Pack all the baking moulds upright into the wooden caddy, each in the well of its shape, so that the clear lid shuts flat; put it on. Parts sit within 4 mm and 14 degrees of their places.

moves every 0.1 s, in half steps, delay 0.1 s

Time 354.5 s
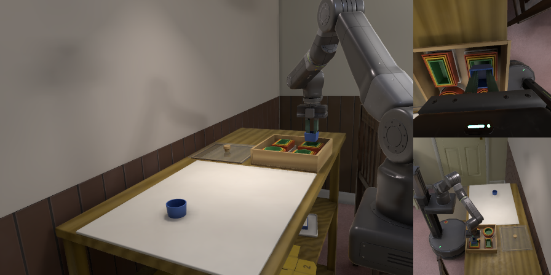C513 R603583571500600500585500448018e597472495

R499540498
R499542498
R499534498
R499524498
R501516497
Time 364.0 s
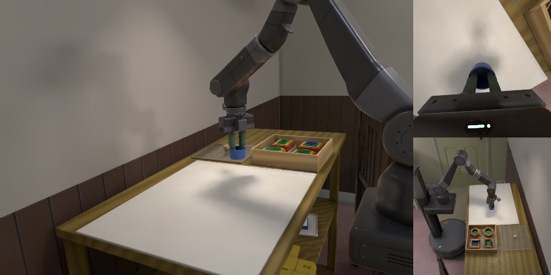C513 R523578515500600500592500540025e561457459

R572502584
R572500584
R572502584
R571502585
R570504583
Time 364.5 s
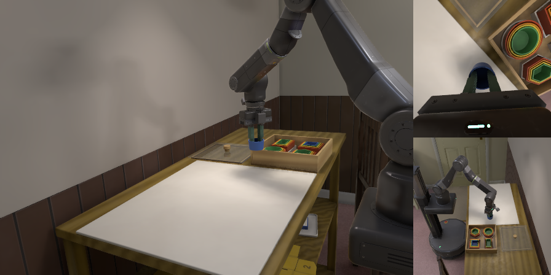C513 R543578538500600500592500540025e569461472

R569506582
R561510570
R549512556
R533512537
R519512520
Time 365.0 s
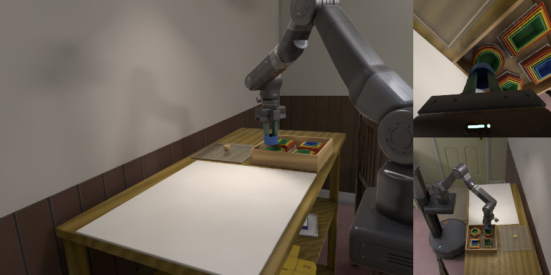C513 R559580559500600500592500540025e576468485

R508508507
hold
hold
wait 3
R498500496
hold
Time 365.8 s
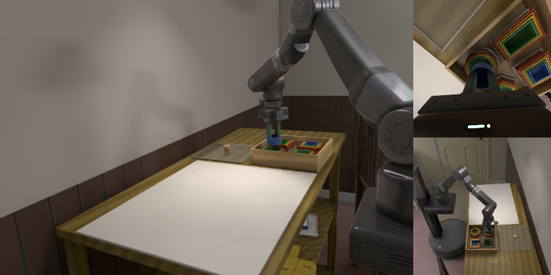C513 R562581562500600500592500540025e577470487

hold
R501500497
hold
R501502497
R499512498
R499524498
R499536498
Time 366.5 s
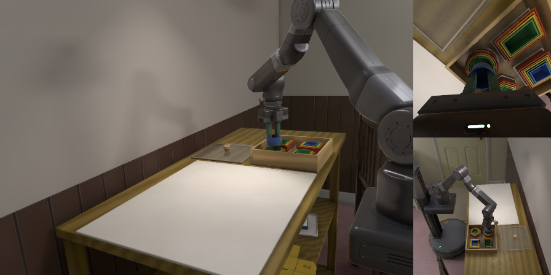C513 R561582561500600500592500540025e576471487

R499542498
R499540498
R500534500
R502524499
R502516499
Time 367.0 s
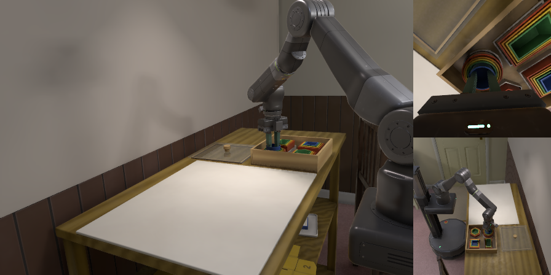C513 R561591561500600500592500540025e575475491

R501508497
hold
hold
R499500498500500500497
R499502498
hold
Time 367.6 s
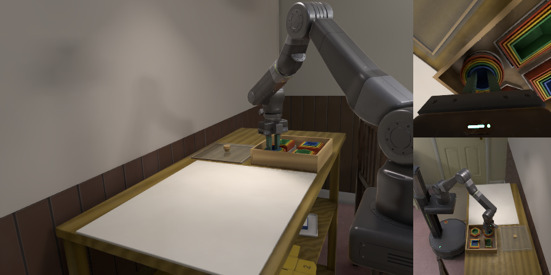C513 R561594561500600500592500540025e574476492

hold
hold
hold
R502500499500500500493
hold
hold
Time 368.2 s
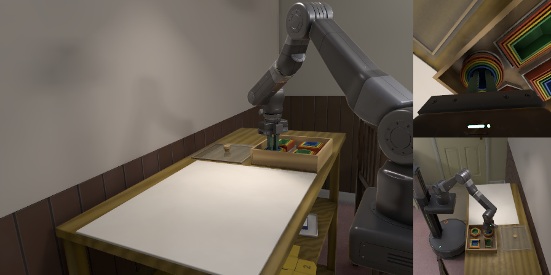C513 R561594561500600500592500540015e574477492

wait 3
R501488497
R501472497
R499454498
R499444498
R501452497
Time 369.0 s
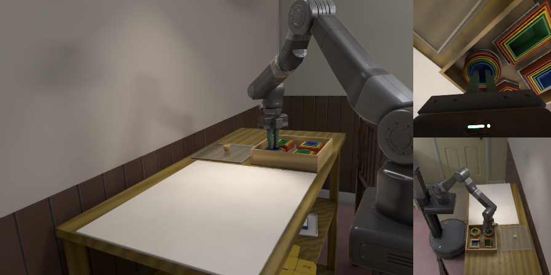C513 R561587561500600500592500540015e575474490

R501470497
R500486500
hold
R501500497
hold
B500499500
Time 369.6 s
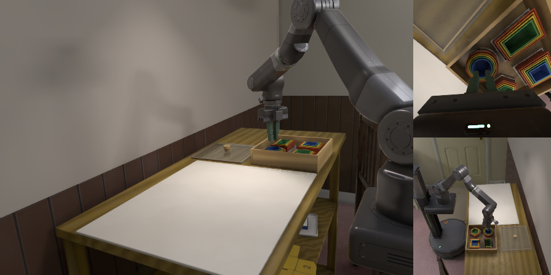C513 R561581561500600500592500540015e576470487

B499492500
B497479500
B494464500
B493451500
B492444500
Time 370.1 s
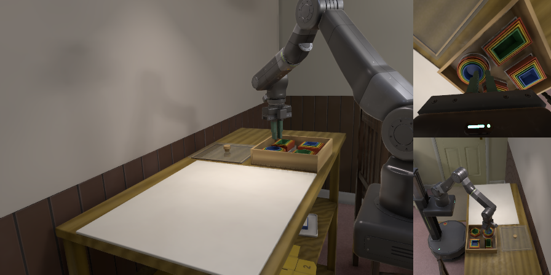C513 R568581569500600500592500540015e582470493

B491441500
B491443500
B493449501
B495459501
B496472500
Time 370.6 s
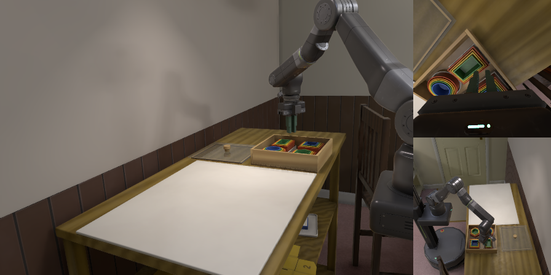C513 R588581592500600500592500540015e602470516

B498487499
hold
R498500496
hold
hold
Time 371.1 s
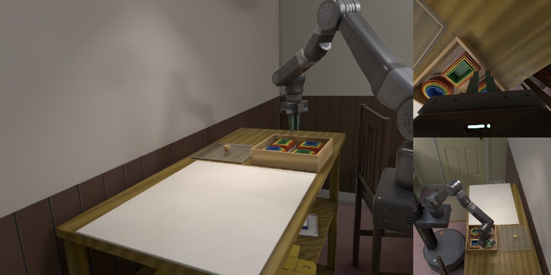C513 R591581596500600500592500540015e607470521

hold
hold
R488498499500498500540
R473496500503496501540
R446498500503496501540
R422498502503496501533
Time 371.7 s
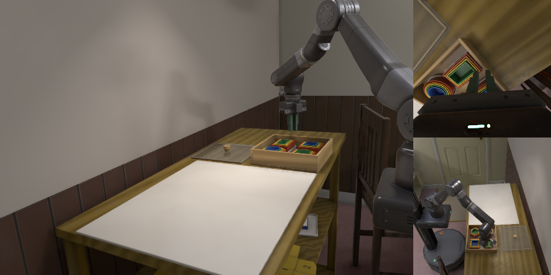C513 R589580596500600500591500541025e605470521

R403500503504494503500
R394498505504494503500
R392500504504494503500
R392502504504494503500
R392502504504494503500
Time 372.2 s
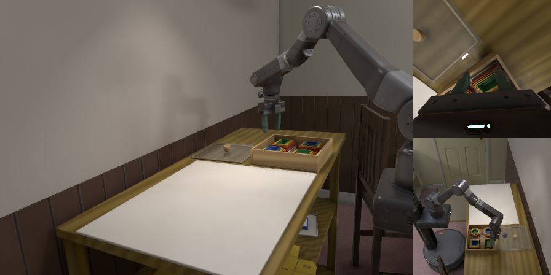C513 R563580597499600503589500546058e593476520

R392502504504494503500
R392506504504494503500
R394512503504494503500
R396520504504494503500
R402528505504494503500
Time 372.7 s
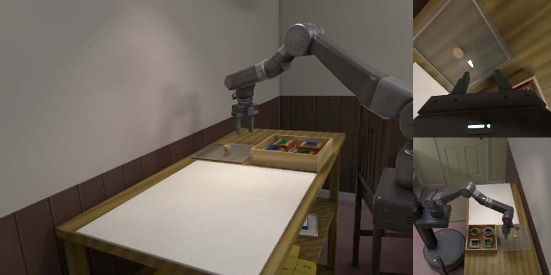C513 R534581599497600506586500550058e578490520

R421540504504494503500
R446546500504494503500
R473538500503494501500
R488526499
R497514499501498502500
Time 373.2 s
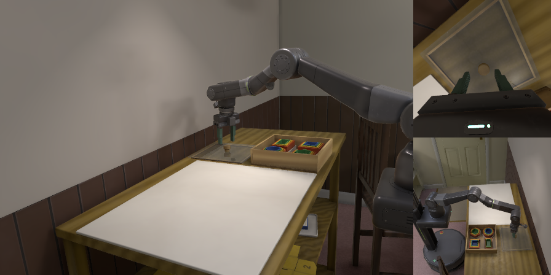C513 R516591600495600508583500555058e568507521

hold
hold
hold
R505512502
R508522507
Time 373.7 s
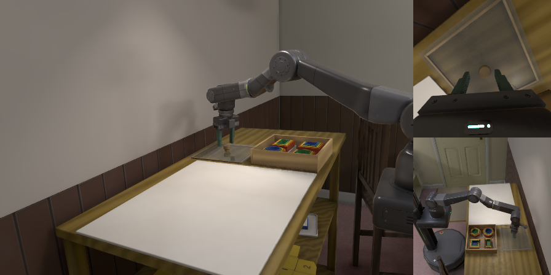C513 R515593600495600508583500556058e568508521

R508530507
R504528503
R502522499
R502512499
hold
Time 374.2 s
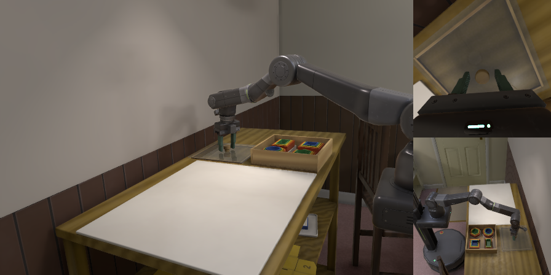C513 R516599601495600508583500556058e567511523

R502502499
R502500499500500500467
hold
R501502497
R501502497
hold
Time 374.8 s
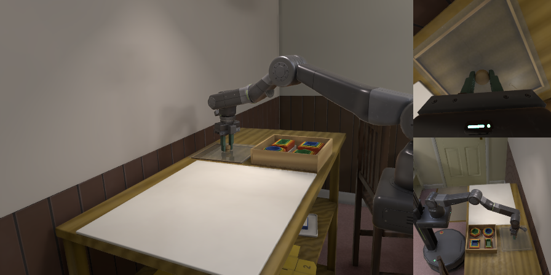C513 R517600601495600508583500556031e567512523

hold
R501502497500500500492
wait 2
R501488497
R501472497
R500442500
R502418499
R507412496
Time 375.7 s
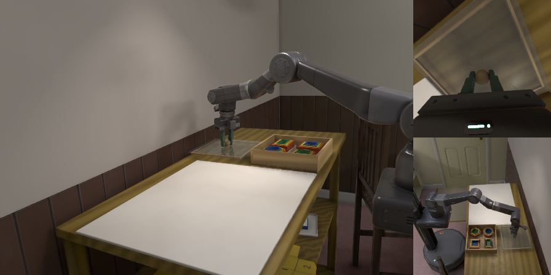C513 R516592601495600508583500556031e568509522

R518422491
R542442476
R564458463500502500500
R580472455
R585482452500502500500
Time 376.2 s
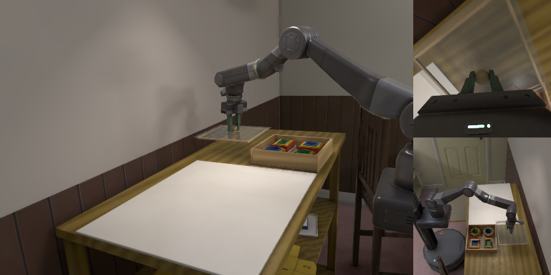C513 R527576596494600508583500555031e575490517

R587490451
R587492451500502500500
R587496451499502498500
R585498450499502498500
R585498452
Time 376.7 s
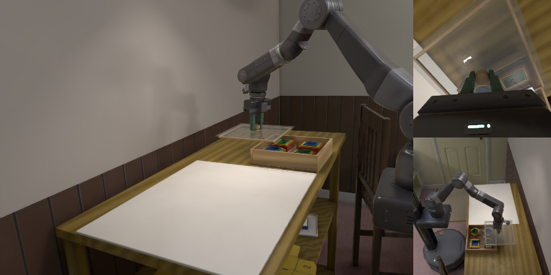C513 R550574583495600508584500554031e588469509

R587498451500502500500
R586500449
R585502452499502498500
R575504457499504498500
R565506465
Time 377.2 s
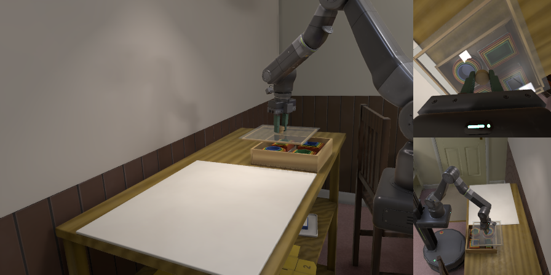C513 R573575570495600508585500553031e601457501

R544506473
R526506485
R510504493
hold
hold
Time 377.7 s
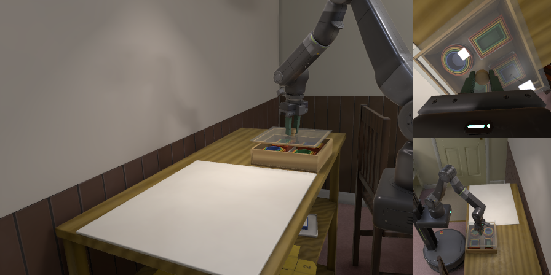C513 R581576566495600508586500552031e605453499

hold
R504508503
R505518504501500502500
R505524504
R503522501
R502520499
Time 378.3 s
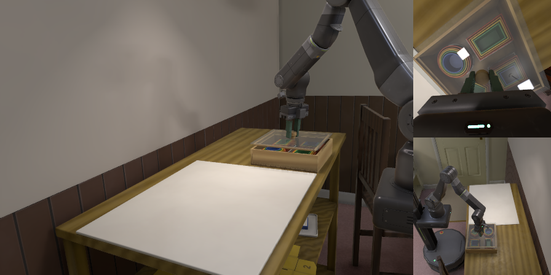C513 R582580567495599509586500552031e605455501

R502516499
R502512499
R501510497
R499508498
R499506498
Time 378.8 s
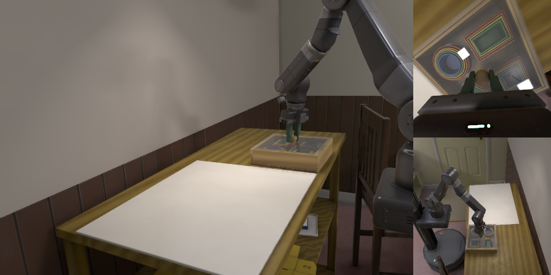C513 R582585567495599508586500552031e603457503

hold
hold
R502506499500500500519
hold
hold
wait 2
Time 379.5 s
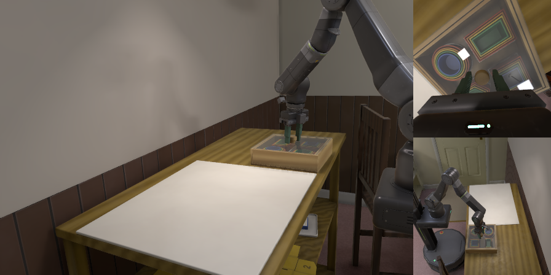C513 R582585567495600508586500552050e603457504

hold
R499494498
R499484498
R500464500
R502440499
R502418499
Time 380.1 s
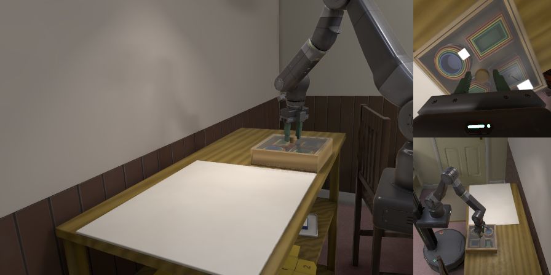C513 R582581567495600508586500552050e604456502

R501406497
R499408498
R499420498
R502442499
R502464499
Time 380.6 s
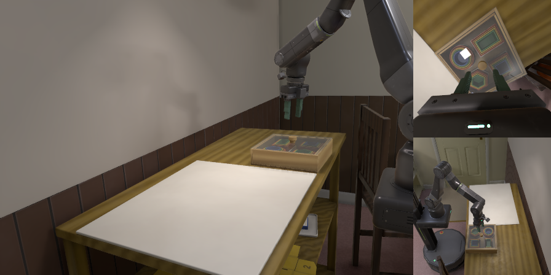C513 R582558567495599509586500552050e612447490

R500482500
hold
hold
hold
hold
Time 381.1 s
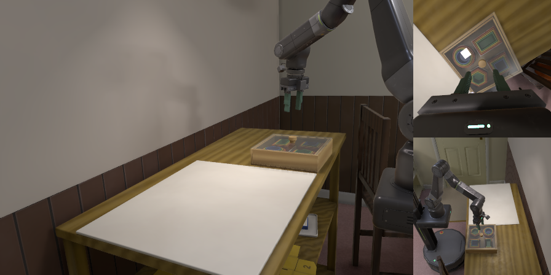C513 R582553567495599509586500552050e613446488

hold
hold
hold
hold
hold
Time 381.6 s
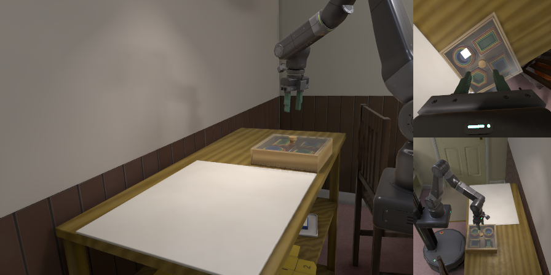C513 R582553567495599509586500552050e613446488

R499502498
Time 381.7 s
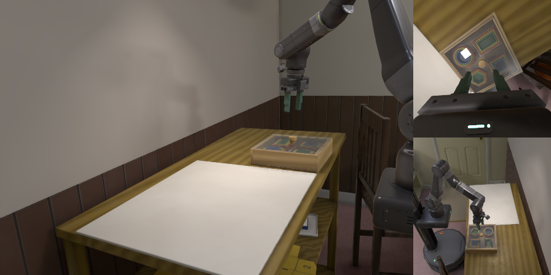C513 R582553567495599509586500552050e613446488

done
